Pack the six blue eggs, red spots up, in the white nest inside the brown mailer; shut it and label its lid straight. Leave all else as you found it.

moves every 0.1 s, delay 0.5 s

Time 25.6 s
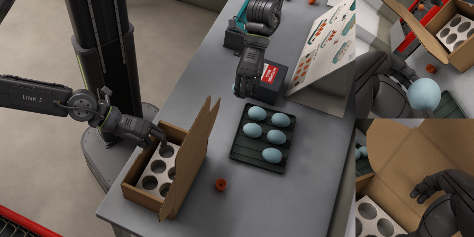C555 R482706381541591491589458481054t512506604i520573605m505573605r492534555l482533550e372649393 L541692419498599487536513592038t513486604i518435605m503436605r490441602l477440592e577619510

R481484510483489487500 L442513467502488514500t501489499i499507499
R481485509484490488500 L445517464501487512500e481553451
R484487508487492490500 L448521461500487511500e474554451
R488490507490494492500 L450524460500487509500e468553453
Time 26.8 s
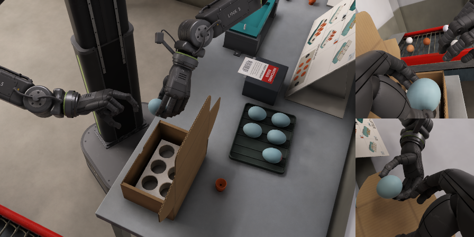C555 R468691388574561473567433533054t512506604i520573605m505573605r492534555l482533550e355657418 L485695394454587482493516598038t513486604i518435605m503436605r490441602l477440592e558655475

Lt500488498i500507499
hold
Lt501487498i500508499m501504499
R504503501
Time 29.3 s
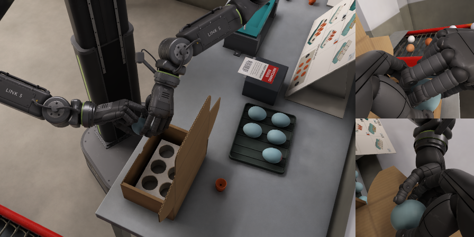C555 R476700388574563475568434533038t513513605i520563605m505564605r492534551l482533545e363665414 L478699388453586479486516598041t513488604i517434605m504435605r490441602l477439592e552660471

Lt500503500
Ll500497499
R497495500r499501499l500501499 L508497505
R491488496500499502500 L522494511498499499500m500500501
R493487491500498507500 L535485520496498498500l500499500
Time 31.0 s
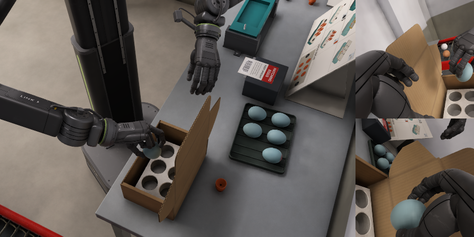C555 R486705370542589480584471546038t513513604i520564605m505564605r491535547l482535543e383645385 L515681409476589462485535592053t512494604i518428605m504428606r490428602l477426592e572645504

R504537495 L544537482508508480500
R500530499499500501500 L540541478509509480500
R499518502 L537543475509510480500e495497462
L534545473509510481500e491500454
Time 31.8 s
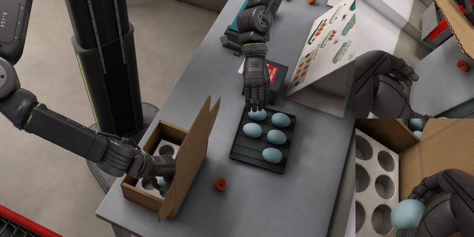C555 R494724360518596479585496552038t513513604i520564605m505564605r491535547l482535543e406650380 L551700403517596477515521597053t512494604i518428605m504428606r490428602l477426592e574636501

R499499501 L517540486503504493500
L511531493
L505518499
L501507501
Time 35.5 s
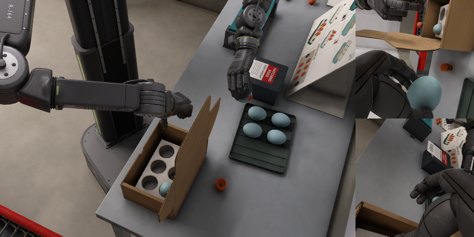C555 R498705403496600504563499578054t512506605i520573605m506572605r491534555l482533550e417641377 L542703422530573439571525566038t512486605i518435606m504437605r490443602l477441592e571645528

R503493527522498497500 L448508529486519499500t501489499i500506500m500501500
R502494524523498496500 L447511525486518500500t501486498i500508499m500502500
R502495522522499495500 L451513520487516500500m500503500
R502496520521499494500 L459512515490513501500t500491499i500507499
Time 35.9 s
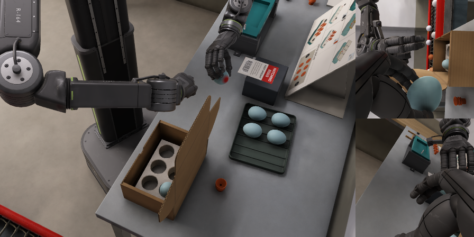C555 R500701418493595530558479579054t512506605i520573605m506572605r491534555l482533550e421648379 L526699434515561422585533542038t512488604i518436605m504438605r490443602l477441592e562653544

R501497517519499495500 L474508509494509500500t500494499i500506499m500502499
R501497514515499496500 L487504505t500495499i500505499
R500498509510499498500 L496501502t500496500i500504500m500501500
hold
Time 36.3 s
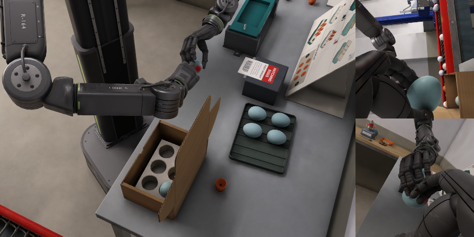C555 R502698428495584554554457572054t512506605i520573605m506572605r491534555l482533550e422656383 L508702443497547412592536516037t513486604i518435606m504437605r490443602l477441592e550664552

R499500502501500499500 Lt500492499i499505499
Lt500493499
Lt500494499i499504499
Lt500496500
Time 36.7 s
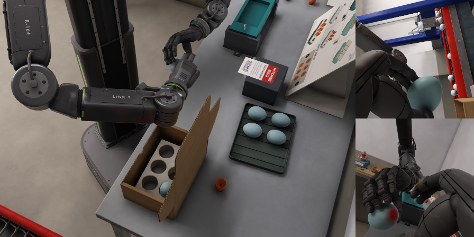C555 R502697434499571571551439561054t512506605i520573605m506572605r491534555l482533550e423663387 L499704446488540409593537504038t512487604i518436605m504438605r490443602l477441592e546668552

hold
R499499500 L499500500t500494500
Lt501493499
R498499500
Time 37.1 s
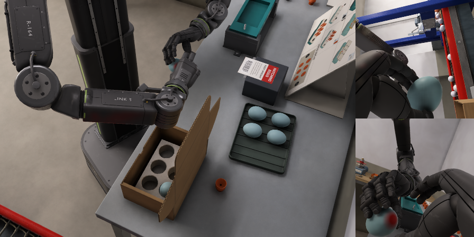C555 R503697434499569572550438560054t512506605i520573605m506572605r491534555l482533550e423663387 L499704446488540409593537504038t512487604i517435605m504438605r490443602l477441592e546668552

Lt500495500
Lt500496500i500503500
hold
hold
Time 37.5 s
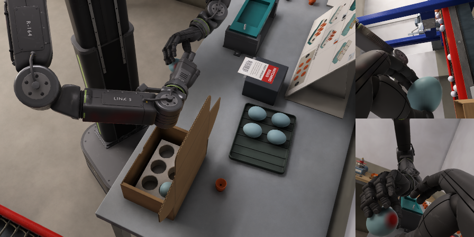C555 R503697434499569572550438560054t512506605i520573605m506572605r491534555l482533550e423663387 L499704446488540409593537504038t512487605i517435605m504438605r490443602l477441592e546668552

R496505508499500500500 Lt500496500
R494511516498500500500 Lt500497500m500500499
R492515521
R492515521498500499500t500502500i500497500m500497500
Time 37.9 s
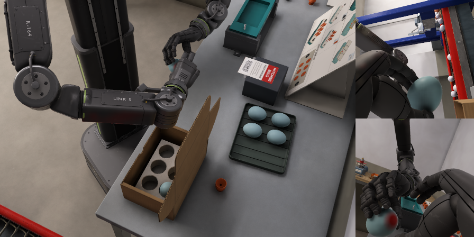C555 R502697434499569572550438560054t512506605i520573605m506572605r491534555l482533550e422663387 L499704446488540409593537504038t513487605i517435605m504438605r490443602l477441592e546668552

R493512518t500504500i500495500m500495500 Li500502500m500500501
R494510514t500504500
R495506509t500504500i500495500m500495500
Rt500504500i500495500m500495500 Lm500501500
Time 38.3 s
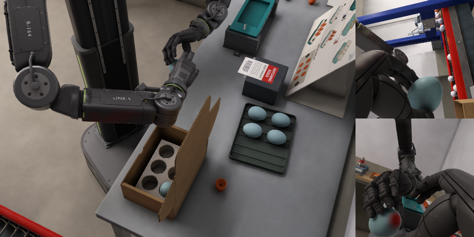C555 R501699437499570571550439561054t512506605i520573605m506572605r491534555l482533550e421664388 L499705446488540409593537504039t513488605i517435606m504438605r490443602l477441592e546668552

R498501502t500504500
Ri500499500m500499500
Rt501507499i500499499m500499499r500500498l500500498 Lt500497499
Rt501511499i500497500m500497499l501500498
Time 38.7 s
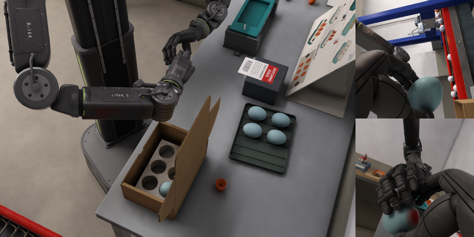C555 R499703443500571571550439562046t513509605i520568605m506568605r491534555l482533550e420667389 L499704446488540409593537504039t513488605i517435606m504437606r490443602l477441592e546668552

Rr500500497
Rt501512498i500494499m500494499l501501498 Lt500498500
Rt501512498i500493499m499493499r500500498l501500498 Lt500499500i500501500
Rr500500498 Lt500501500i500499500m500499500r500499500l500499500
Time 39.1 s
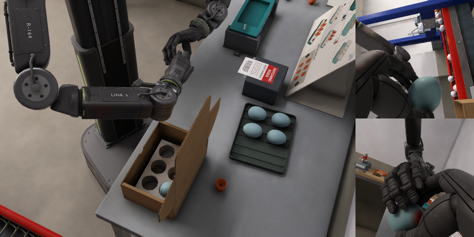C555 R499704444500571570550439562040t512511605i520564605m506564605r491534555l482533550e420667389 L499704446488540409593537504039t513488605i517435606m504438606r490443602l477441592e546668552

Rr500500498l500500498 Lt500501500i500498500m500498500r500498500l500498500
Rt501511499i499496500m500495499r500500498l500500498 Lt500502500i500497500m500497500r500497500l500497500
Rt500509499m500496499r500500498 Lt500503500i500497500m500497500r500497500l500497500
Rt500508499i499497499r500501498l500500498 Lt500505500i500494500m500493500r500493500l500493500
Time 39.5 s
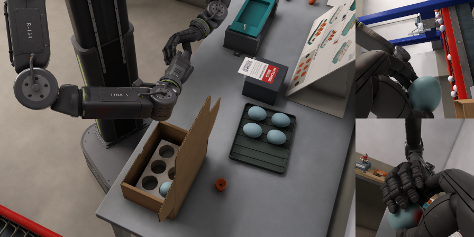C555 R499704444500571570550439562037t513513604i520562605m505563605r492534552l483533547e420667389 L499704446488540409593537504039t512488605i517435606m504438605r490443602l477441592e546668552

Rt500506499i500497499m500497499l500501499 Lm500492500r500488500l500488500
Rt500505500i500498500m500498500r500501500l500501500 Lm500494500r500489500l500491500
Rt500504500r500500501l500500501
R500498498t500507499m500497499 L499500502l500498500
R502492487t500506499r500500501 L501503510501499500500
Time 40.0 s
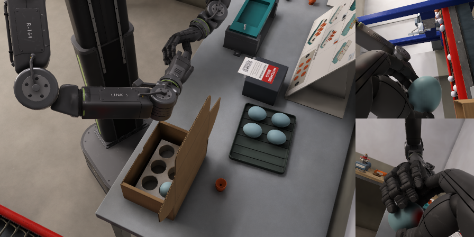C555 R499704444500571570550439562037t513513605i520563606m505563605r492534550l482533545e420667389 L499704446488540409593537504045t512491605i517432606m503435606r490440602l477438592e546668552

R505487475499500500500t500505499m501498499l500500501 L505507517502497501500t500499500
R504488466494504500500t500504500r500500501 L512509510506492501500
R502493463488508500500i500499499r500500502l501500502 L520509497510487501500
R498500460483511500500t501505500 L526507483514484501500
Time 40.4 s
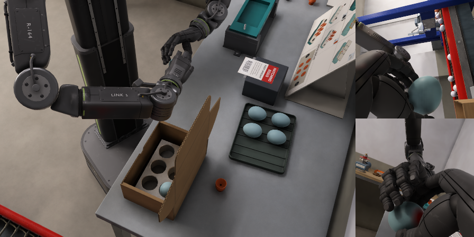C555 R499704444500571570550439562038t512512605i520563606m505563606r492535549l482534545e420667389 L499704446488540409593537504054t512494605i518428606m503428606r490428602l477428592e546668552

R497504458481512500500i500498500r500500501 L530507476515482502500
R496505456481512500500t501508499i499497500m500496500r500500499l500500499 L532507473515482502500
R496506457481512499500t501510498i499495499m499495499r500500498l500500498 L532508473514482502500
R496506457481512499500t500509499i499496499 L533507474514482501500
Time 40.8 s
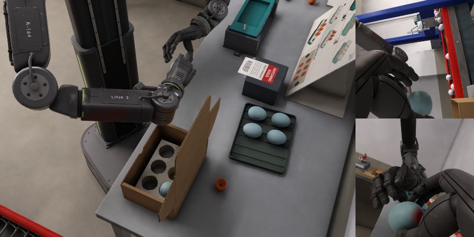C555 R501701435501574568551441563038t512512605i520563606m506563605r492535550l482534546e419662386 L502707450493544411592538511053t512494604i518428606m503428606r490428602l477426592e545665556

R497506458481512499500t500507499i500497499m500497499r500501498 L533507474514482501500
R497506458481512500500t500506500i500498500 L534507474515482501500
R497506458482512500500 L534508474515483501500
R497506457481512500500 L534508473515483501500
